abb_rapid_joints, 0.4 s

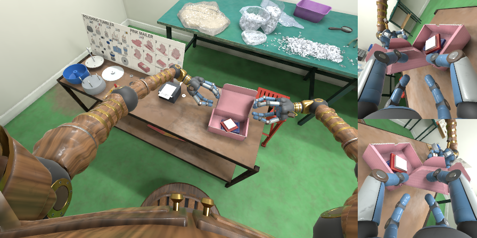R joints 65 60 -97 57 140 -84 -30, 666 -358 120, 1 95 -32, 99 4 15, 64, tips 0 -42 179, 43 0 179, 0 42 179, -41 0 179. L joints 13 56 -77 39 132 -79 -25, 716 -113 121, -36 -87 -32, -89 43 -14, 64, tips 0 42 179, 43 -1 179, 0 -41 179, -41 0 179. Torso joints 267. Base. Camera 105 7 856, 51 8 -85, 14 -99 0
T_ROB_R: MoveAbsJ [64.7,60.5,-97.2,56.9,139.5,-84.3,-29.7], vmax, fine, tool0;
T_ROB_R: g_MoveTo 64.1;
T_ROB_R: Set_thumb [0.0,-41.9,178.9];
T_ROB_R: Set_index [42.5,0.2,178.6];
T_ROB_R: Set_middle [0.0,41.9,178.6];
T_ROB_R: Set_ring [-41.2,0.3,179.2];
T_ROB_L: MoveAbsJ [12.6,56.4,-76.9,39.4,131.9,-79.3,-24.6], vmax, fine, tool0;
T_ROB_L: g_MoveTo 63.7;
T_ROB_L: Set_thumb [0.0,41.8,178.7];
T_ROB_L: Set_index [42.6,-0.7,179.2];
T_ROB_L: Set_middle [0.2,-41.5,178.6];
T_ROB_L: Set_ring [-41.5,0.0,178.6];
Set_torso [267.2];
Set_base [0.0,0.0,0.0];

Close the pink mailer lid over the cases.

T_ROB_R: MoveAbsJ [63.0,60.3,-96.8,55.4,139.8,-85.5,-29.6], vmax, fine, tool0;
T_ROB_R: g_MoveTo 64.3;
T_ROB_R: Set_index [41.5,0.2,179.1];
T_ROB_R: Set_middle [0.0,41.7,178.6];
T_ROB_R: Set_ring [-40.4,0.3,179.2];
T_ROB_L: MoveAbsJ [10.9,56.5,-76.3,37.7,132.2,-80.1,-25.2], vmax, fine, tool0;
T_ROB_L: Set_thumb [0.0,41.9,178.7];
T_ROB_L: Set_index [42.6,-0.7,180.3];
T_ROB_L: Set_middle [0.2,-40.7,178.6];
T_ROB_L: Set_ring [-40.7,0.0,178.6];
Set_base [0.0,-0.3,0.0];
